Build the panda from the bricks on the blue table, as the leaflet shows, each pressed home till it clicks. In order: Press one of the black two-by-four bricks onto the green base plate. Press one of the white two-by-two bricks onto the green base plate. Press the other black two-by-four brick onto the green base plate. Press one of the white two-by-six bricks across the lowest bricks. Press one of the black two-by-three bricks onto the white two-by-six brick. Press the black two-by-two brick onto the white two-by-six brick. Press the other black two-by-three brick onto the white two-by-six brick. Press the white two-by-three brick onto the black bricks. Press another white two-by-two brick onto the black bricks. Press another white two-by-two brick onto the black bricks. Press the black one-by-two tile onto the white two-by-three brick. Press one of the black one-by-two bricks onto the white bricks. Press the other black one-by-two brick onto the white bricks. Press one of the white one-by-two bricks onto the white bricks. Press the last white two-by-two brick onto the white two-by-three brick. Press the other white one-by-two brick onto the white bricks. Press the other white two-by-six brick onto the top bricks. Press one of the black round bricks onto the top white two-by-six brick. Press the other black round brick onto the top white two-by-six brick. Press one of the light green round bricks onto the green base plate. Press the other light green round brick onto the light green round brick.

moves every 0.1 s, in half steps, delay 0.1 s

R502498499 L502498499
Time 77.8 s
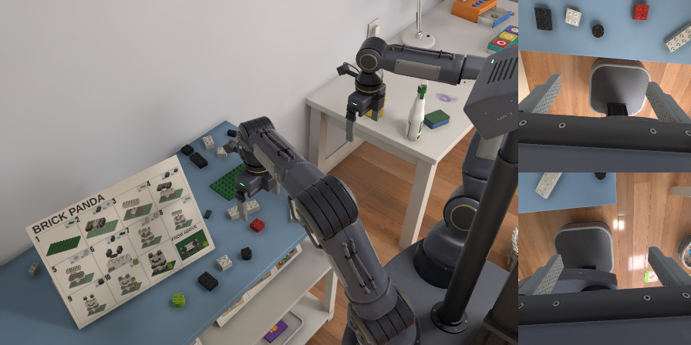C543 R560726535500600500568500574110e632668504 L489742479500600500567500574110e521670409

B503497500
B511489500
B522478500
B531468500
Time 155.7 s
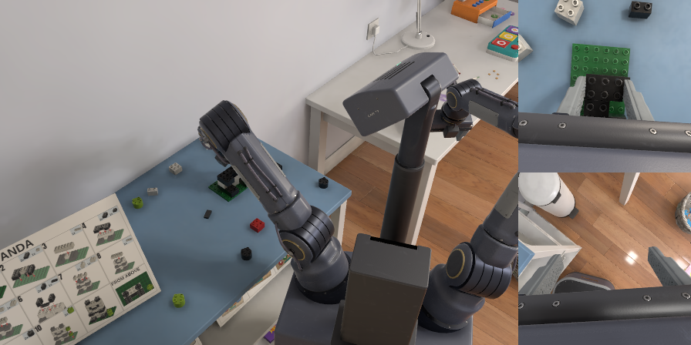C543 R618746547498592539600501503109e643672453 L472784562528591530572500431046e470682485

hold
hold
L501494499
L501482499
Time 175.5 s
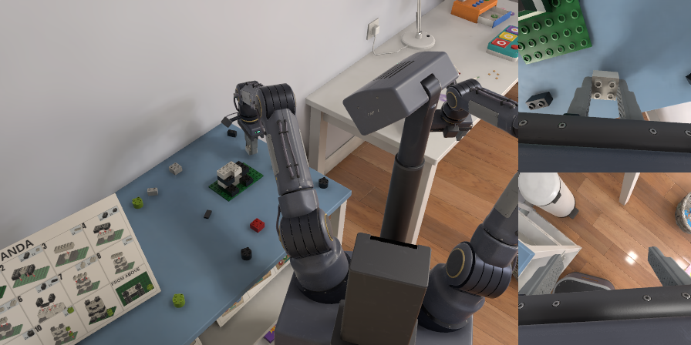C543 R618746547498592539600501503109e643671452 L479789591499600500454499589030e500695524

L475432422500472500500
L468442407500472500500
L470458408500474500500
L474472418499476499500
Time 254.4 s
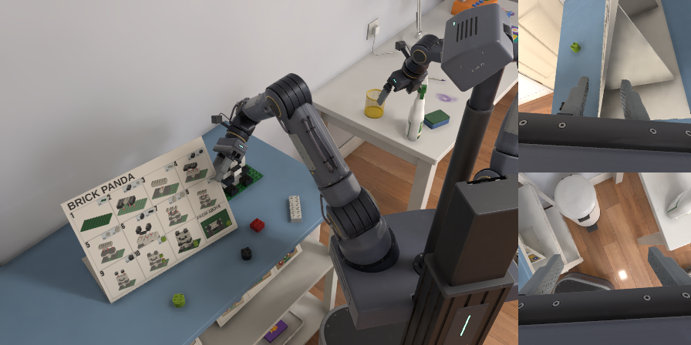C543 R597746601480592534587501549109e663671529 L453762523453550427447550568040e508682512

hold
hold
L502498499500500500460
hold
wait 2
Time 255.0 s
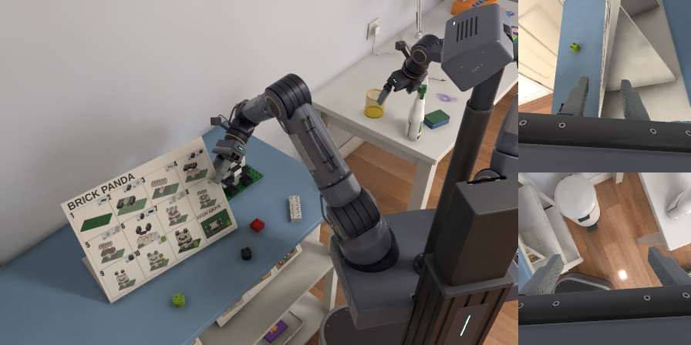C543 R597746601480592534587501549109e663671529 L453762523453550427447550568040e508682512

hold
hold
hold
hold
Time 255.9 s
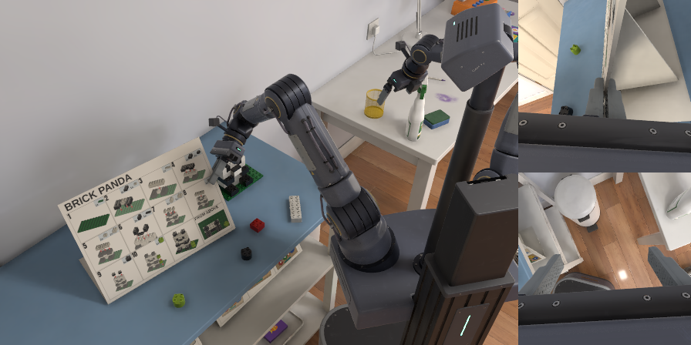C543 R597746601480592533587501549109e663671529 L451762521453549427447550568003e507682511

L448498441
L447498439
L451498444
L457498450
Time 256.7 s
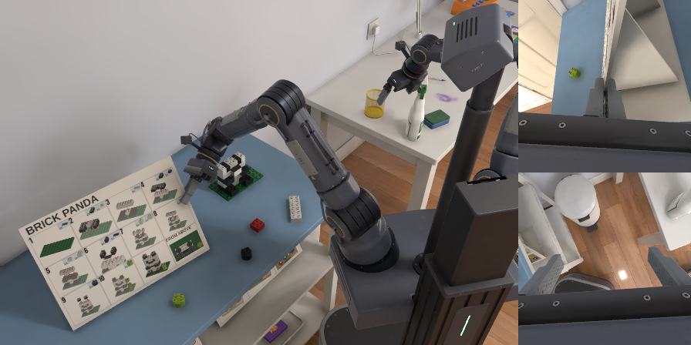C543 R597746601480592534587501549109e663671529 L433762502452549427447550568003e503681504

hold
hold
hold
hold
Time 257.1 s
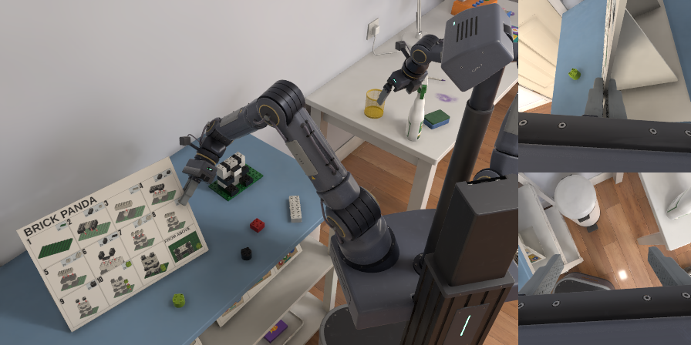C543 R597746601480592534587501549109e663671529 L433762501453549427447550568011e503681503

L502498499500500500500
hold
hold
hold
L506492506
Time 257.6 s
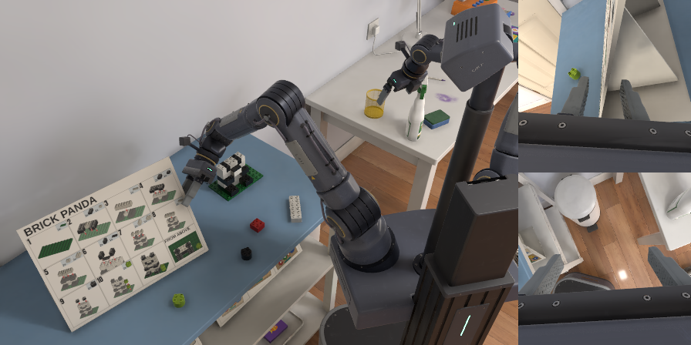C543 R597746601480592534587501549109e663671529 L433762501453550427447550568040e503681503

L514486517
L522476531
L530470541
L533466544
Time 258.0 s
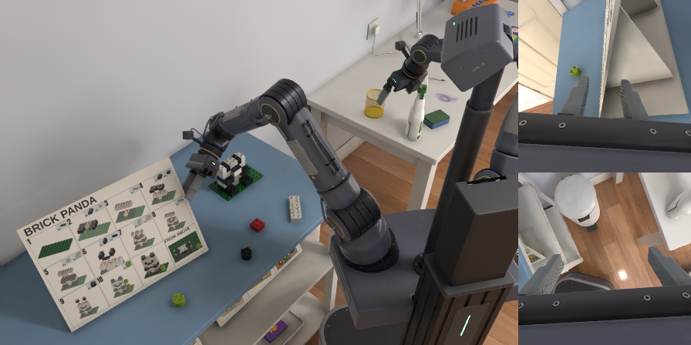C543 R597746601480592534587501549109e663671529 L436759506453550427447550569040e504680504

L530468543
L523476533
L515484521
L509490508
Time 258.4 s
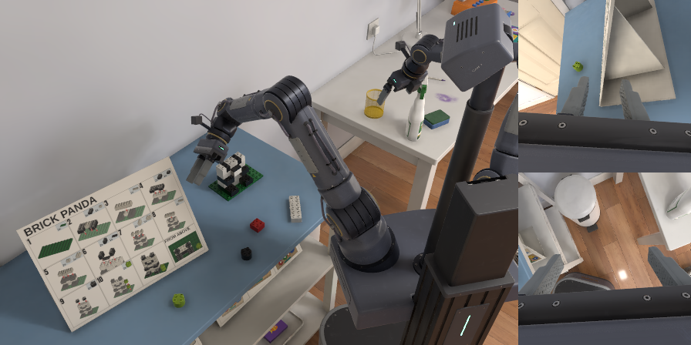C543 R597746601480592534587501549109e663671529 L441754514453550427447550569040e507679505

hold
L501498497
hold
L504500499500500500504
L517506501505502496500
L532514503510504491513
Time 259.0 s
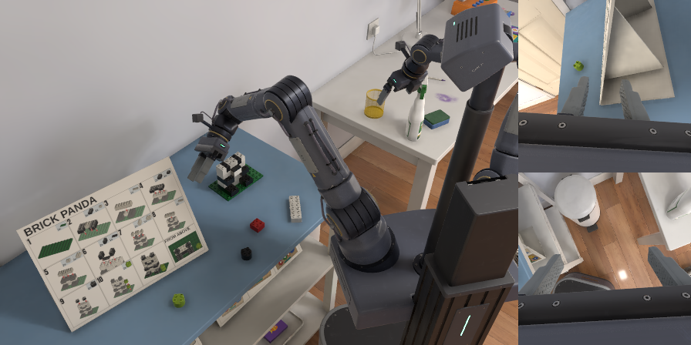C543 R597746601480592534587501549109e663671529 L442753515453550427447550568040e507679505

L558524505518508484500
L583536510524510478525
L603544514529512472500
L616552516534514466511
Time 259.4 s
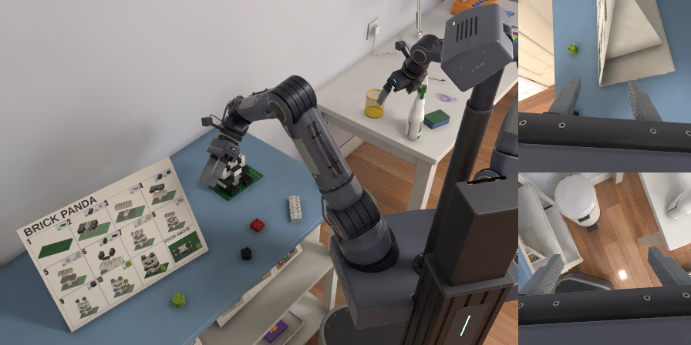C543 R597746601480592533587501549109e663671529 L455759517456565438458546578065e511674496

L622554516535514466500
L625552518537514465512
L623550518537514465500
L623550518537514463513
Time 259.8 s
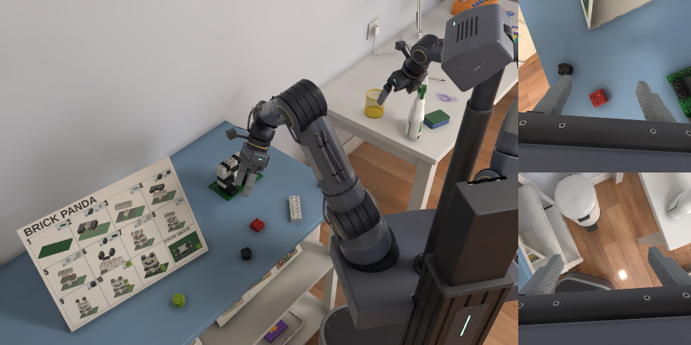C543 R597746601480592533587501549109e663671529 L477769520467585458474534590088e515670486

L624552520538516461500
L615548519539516463507
L601544515534514468500
L577536512526510475500
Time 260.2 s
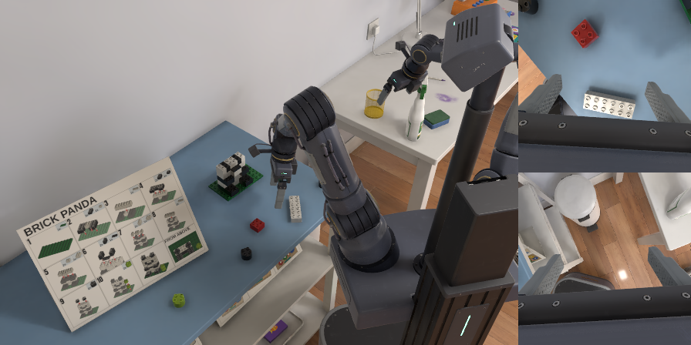C543 R597746601480592533587501549109e663671529 L502780524487598486491513599108e518668476

L555530508517506482500
L531524505510504491500
L515514502
L504504501501500497500
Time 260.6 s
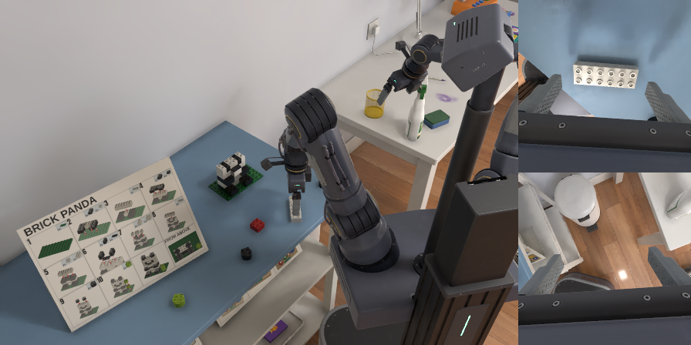C543 R597746601480592534587501549109e663671529 L514787526499600499498501600108e518668476

hold
hold
L499510498500498500500
L499522496
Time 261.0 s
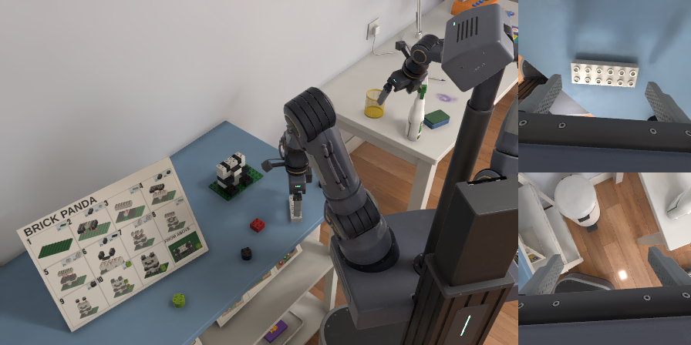C543 R597746601480592534587501549109e663671529 L514787526500600500498500600108e518668476

L499532496500498500500
L499532498
L502530499
L502522499
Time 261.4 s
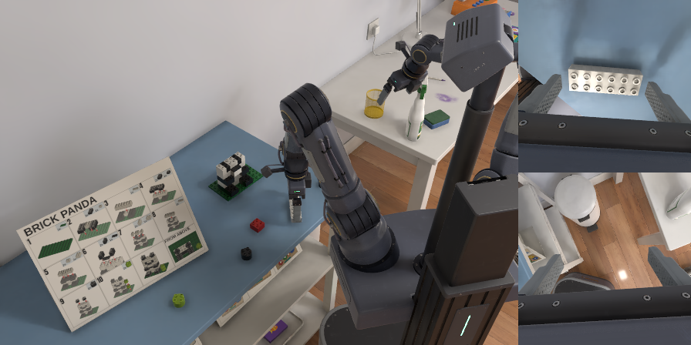C543 R597746601480592534587501549109e663671529 L514793526500600500496500600108e516670483

L501512497
L501502497501500502460
L501498497500500500460
L500498500500500500460
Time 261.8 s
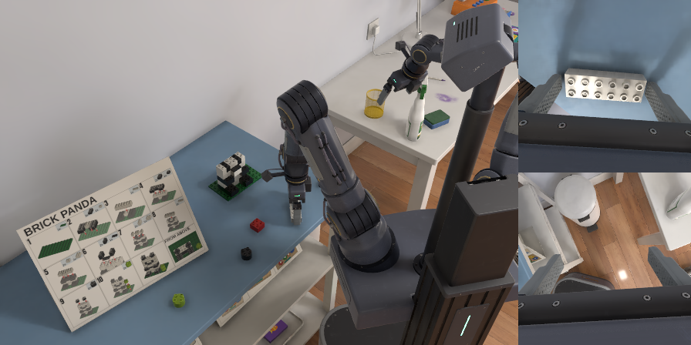C543 R597746601480592534587501549109e663671529 L514797526500600500496500600108e515670486

hold
L502500499500500500460
L501500497500500500490
L501496497500500500490
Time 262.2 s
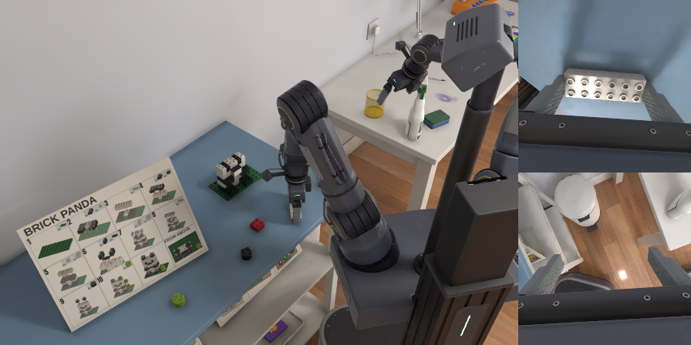C543 R597746601480592534587501549109e663671529 L514797526500600500496500600094e515670486

L499484498500502500490
L495470504500504500500
L476452516500512500500
L454440527500520500500
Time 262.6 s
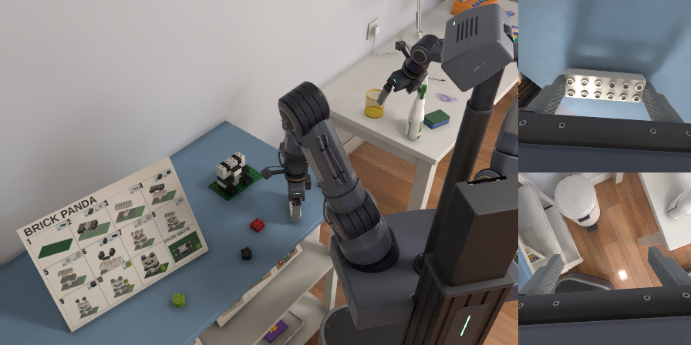C543 R597746601480592533587501549109e663671529 L514794526500600500498500600094e516670483

L435436539500532500500
L419434550500540500500
L410436555500542500500
L410440555501538502500
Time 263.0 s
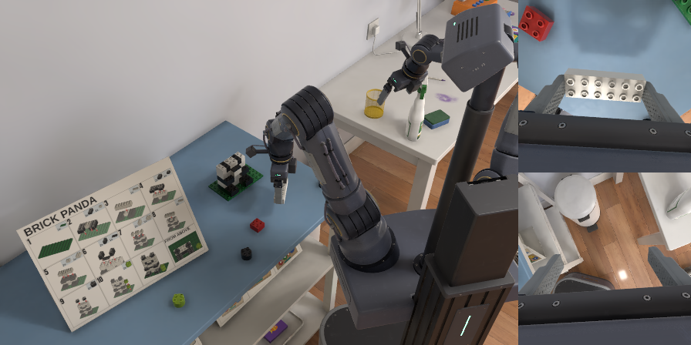C543 R597746601480592534587501549109e663671529 L501781534500600500519500598094e517669479

L410442555501536502500
L410442555501538502500
L408444556500542500500e465522542
L410452555500544500500
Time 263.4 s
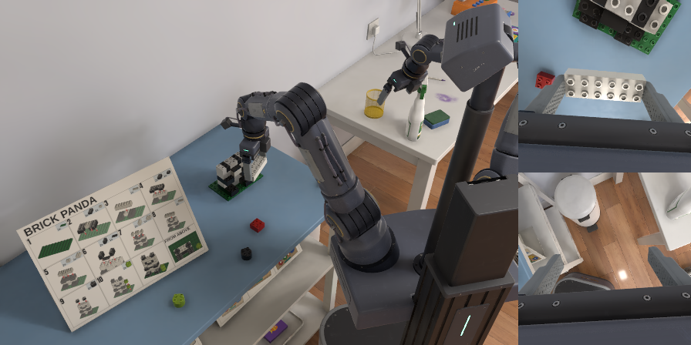C543 R597746601480592534587501549109e663671529 L482768546500600500544500590094e513671485

L423480547501540502500
L440504537501534502500
L467520521501520502500
L489524505
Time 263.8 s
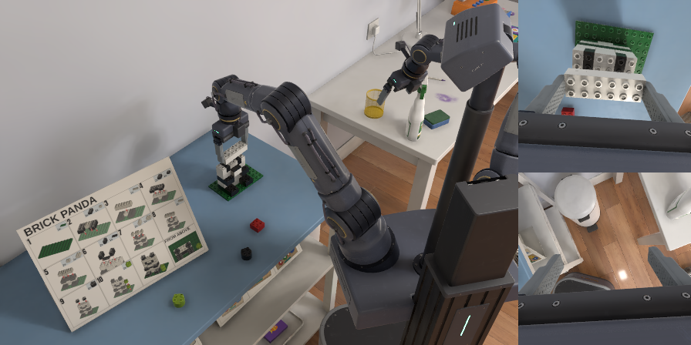C543 R597746601480592534587501549109e663671529 L465764557500600499570500572094e504678496

L499516498
hold
L502498499
hold
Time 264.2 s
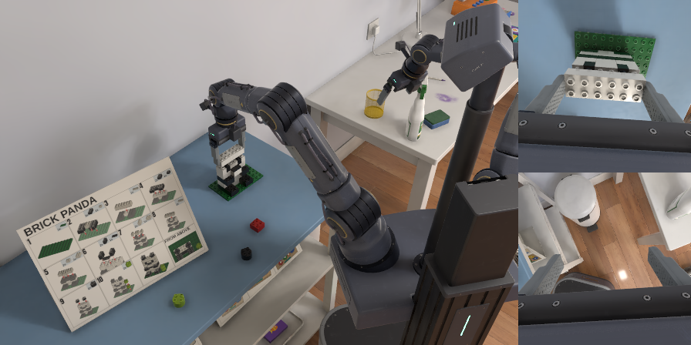C543 R597746601480592534587501549109e663671529 L464767557500600500570500571094e504678497

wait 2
L501506497
L503514497
L504514499
L504506501
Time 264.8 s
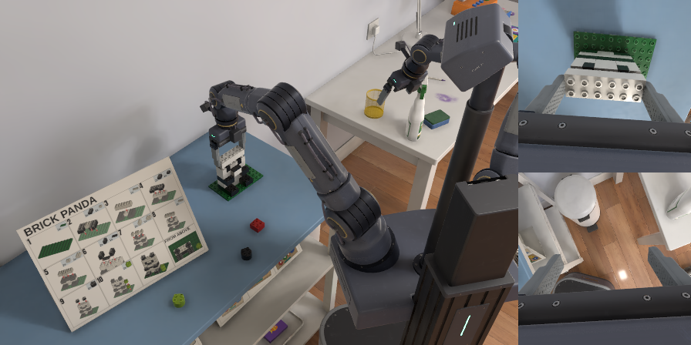C543 R597746601480592534587501549109e663671529 L464769557500600500570500571094e504679497

L502502499
L499500498
L499500496
L503500495
